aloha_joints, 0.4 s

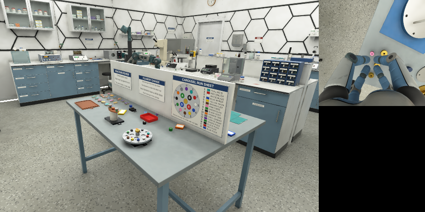R joints -103 -12 38 68 1 74 134, -176 593 927, 0 0 -100, 94 -34 0, 20, tips 0 -20 157, 20 0 157, 0 20 157, -20 0 157. Torso joints 539. Base. Camera 1220 2335 1407, -60 -73 -33, -78 63 2
[-1.800, -0.204, 0.663, 1.192, 0.010, 1.286, 2.347, 0.13, 0.000, -0.020, 0.157, 0.020, 0.000, 0.157, 0.000, 0.020, 0.157, -0.020, 0.000, 0.157, 0.539, 0.000, 0.000, 0.000]

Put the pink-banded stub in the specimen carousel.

[-1.794, -0.209, 0.753, 1.213, 0.007, 1.174, 2.347, 0.13, 0.000, -0.019, 0.157, 0.020, 0.000, 0.157, 0.000, 0.020, 0.157, -0.020, 0.000, 0.157, 0.539, 0.000, 0.000, 0.000]
